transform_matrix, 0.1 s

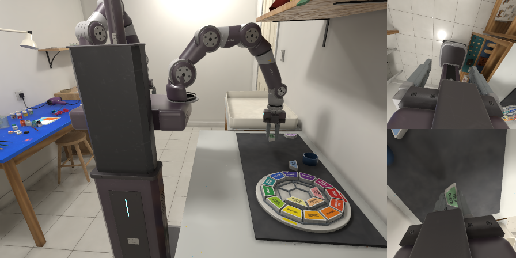R 184 -594 895, 0 0 -100, 12 99 0, 28. L 344 71 1022, 0 0 -100, 0 -100 0, 94. Base. Camera -816 -339 1342, 92 11 -38, 11 -99 -4
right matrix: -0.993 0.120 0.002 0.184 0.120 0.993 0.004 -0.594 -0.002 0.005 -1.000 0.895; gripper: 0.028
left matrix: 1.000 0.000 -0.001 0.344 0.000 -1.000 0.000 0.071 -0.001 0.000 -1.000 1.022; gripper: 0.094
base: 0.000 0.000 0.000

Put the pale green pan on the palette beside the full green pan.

right matrix: -0.994 0.108 0.001 0.131 0.108 0.994 0.006 -0.590 -0.001 0.006 -1.000 0.902; gripper: 0.018
left matrix: 1.000 0.000 0.001 0.344 0.000 -1.000 0.000 0.071 0.001 0.000 -1.000 1.022
